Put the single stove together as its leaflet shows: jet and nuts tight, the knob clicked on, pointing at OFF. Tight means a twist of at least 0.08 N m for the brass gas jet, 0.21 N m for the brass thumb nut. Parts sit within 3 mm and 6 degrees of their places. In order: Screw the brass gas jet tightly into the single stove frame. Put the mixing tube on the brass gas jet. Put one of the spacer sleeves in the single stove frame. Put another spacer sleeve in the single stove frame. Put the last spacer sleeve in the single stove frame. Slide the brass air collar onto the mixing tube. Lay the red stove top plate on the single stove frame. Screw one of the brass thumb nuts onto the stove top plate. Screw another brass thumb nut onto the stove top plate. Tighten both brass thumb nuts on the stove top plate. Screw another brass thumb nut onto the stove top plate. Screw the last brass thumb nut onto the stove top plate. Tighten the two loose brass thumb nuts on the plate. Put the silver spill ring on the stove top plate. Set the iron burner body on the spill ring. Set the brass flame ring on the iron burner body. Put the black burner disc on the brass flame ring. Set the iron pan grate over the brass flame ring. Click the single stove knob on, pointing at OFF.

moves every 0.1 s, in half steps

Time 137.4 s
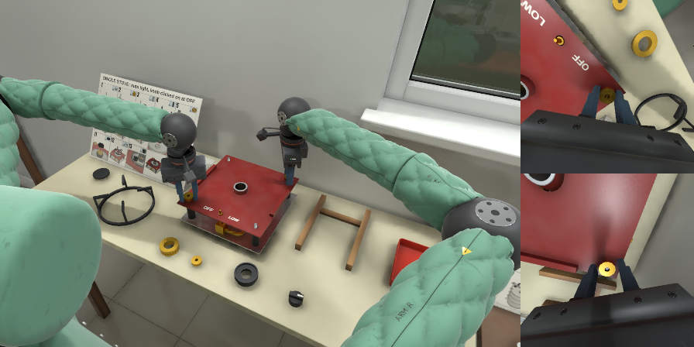C539 R520660439500600500498500600036e584596330 L449660416500600500401500484027e326596440

hold
hold
R501496497500458500500 L500496496500514500490
R501496497500414500500 L500496496500532500500
R501498497500398500500 L500496496500564500500e508504503
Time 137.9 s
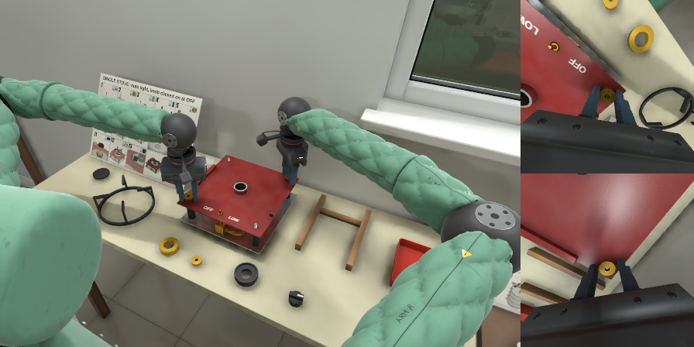C539 R520659439500600500458500591036e584597330 L449660416500600500400500501026e326596440

R498498496500398500500 L500496496500592500500
R498496496500396500500 L500496496500606500500e508504503
R501498497500396500500 L503496496500608500500
R501498497500396500500e495516509 L503496496500608500500
R499498498500398500500 L503496496499606498500
